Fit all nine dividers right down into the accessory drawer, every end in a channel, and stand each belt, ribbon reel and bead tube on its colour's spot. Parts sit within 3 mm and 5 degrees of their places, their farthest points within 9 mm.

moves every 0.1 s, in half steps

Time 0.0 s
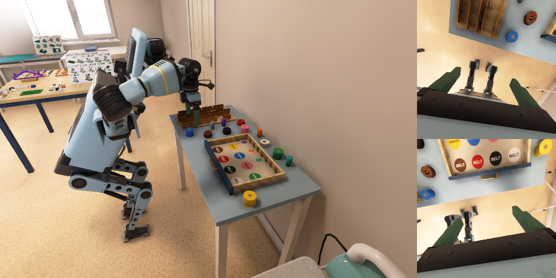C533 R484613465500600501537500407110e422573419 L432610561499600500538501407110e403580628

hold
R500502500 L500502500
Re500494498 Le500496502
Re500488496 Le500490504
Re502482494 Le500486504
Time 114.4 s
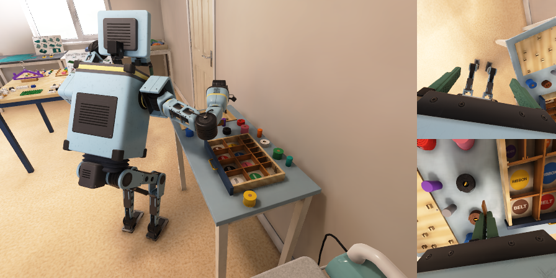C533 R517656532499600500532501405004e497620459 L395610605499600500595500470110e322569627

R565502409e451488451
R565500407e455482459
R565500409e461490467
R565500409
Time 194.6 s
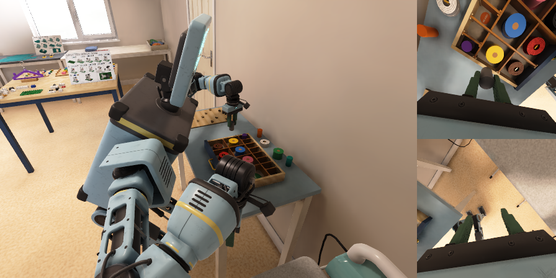C533 R517640345499600501476501403063e466604288 L532653518499600501422500438028e481607575

L556500403498514500500e611482452
L556500403500514500500
L556498405500514498500
L556500403500514498500
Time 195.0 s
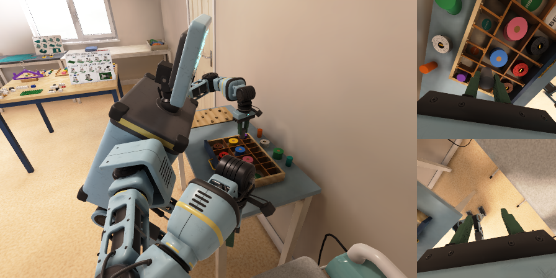C533 R517640345499600501476501403063e466604288 L546653495499600501415500447028e504604563

L556500403500514500500
L556500403498514500500
L556500405498514500500e569492417
L556500405500514498500e563488411
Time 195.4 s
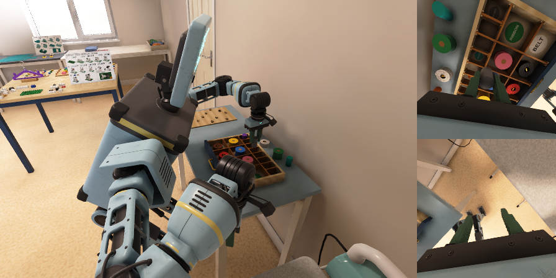C533 R517641345499600501477501403063e466604288 L558653474499600501410499456028e522603545

L556500403500514498500
L556502403500514498500
L554510405500514500500
L551522413498512500500
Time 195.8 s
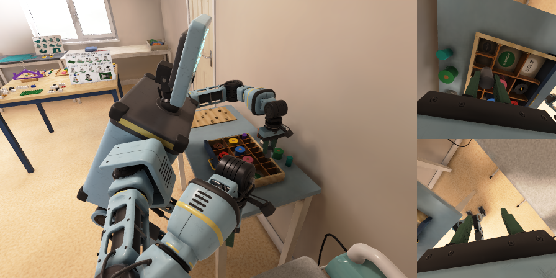C533 R517641345499600501476501403063e466604288 L570655453498600501406499466028e533603523

L545536425498510498500
L529540456e513514450
L512538484500502498500
L504524500
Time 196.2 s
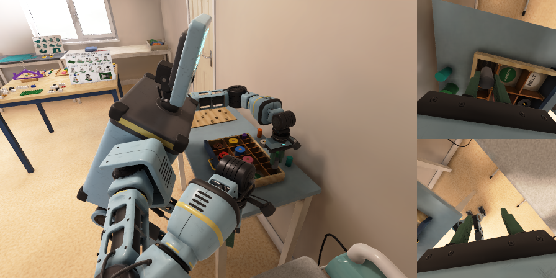C533 R517641345499600501477501403063e466603288 L575662445500600501405500469028e537606512

L500512500
L500502500
hold
hold
L500510502
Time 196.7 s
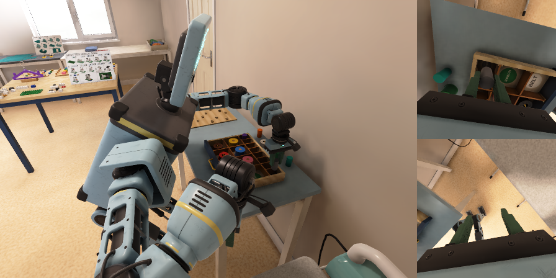C533 R516641345499600501476501403063e466604288 L575663445500600501405500469028e537607512

L498522502
L498536500
L500542500
L500542500
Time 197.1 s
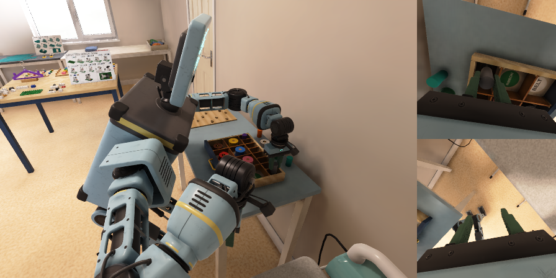C533 R516641345499600501476501403063e466604288 L575670445500600501405500469028e537611512

L500532500
L500522500
L500514500500500500510
L500506500500500500507
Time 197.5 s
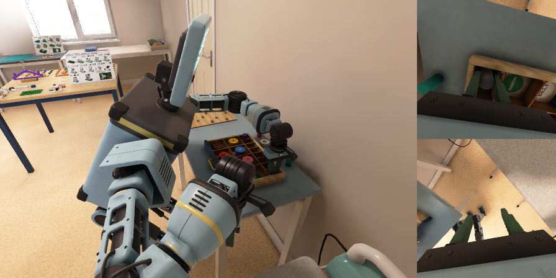C533 R517641345499600501476501403063e466604288 L575676445500600501405500469031e537614512

L500502500
hold
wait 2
L500484500
L500464500e500476502
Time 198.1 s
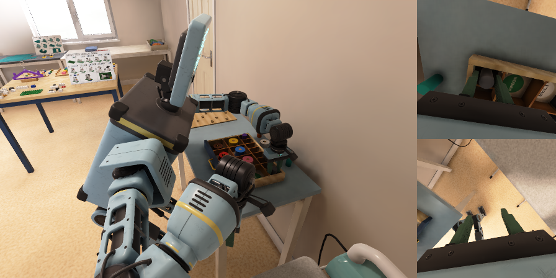C533 R517641345499600501476501403063e466604288 L575676445500600501405500469035e537614512

L502442502498498500500e500464506
L502432510500492500535
L510444530500472500500
L521464550500452500500
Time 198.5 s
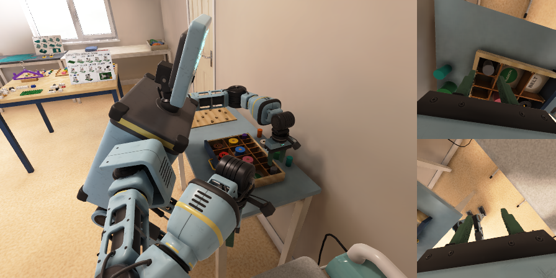C533 R516640345499600501477501403063e466604288 L576662448500600500408500461056e536607514

L525486564500442502500
L527494566500438502500
L527500566500438500500e489494536
L527500566500438500500
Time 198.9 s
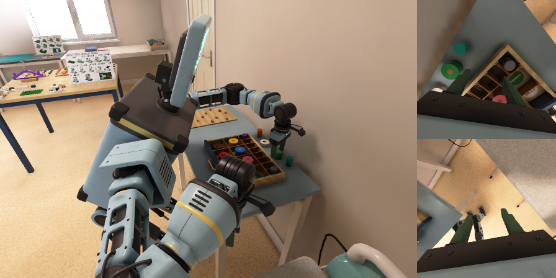C533 R517640345499600501476501403063e466604288 L582660462499600500435499424070e534606522

L527500568500438500500
L527502568500436500500
L527504566502436500500
L527508564502438500500
